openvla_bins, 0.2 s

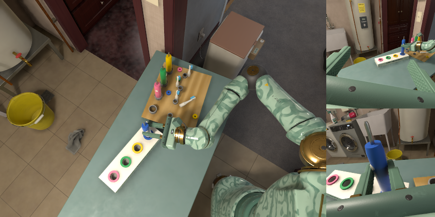R -62 80 821, -94 -12 31, 23 -91 35, 26. L 39 515 415, -51 -77 39, 84 -35 41, 110. Base. Camera 1781, -3 -36 -93

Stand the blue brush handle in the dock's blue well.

128 129 132 130 128 128 0 128 128 128 128 128 128 255 128 128 128
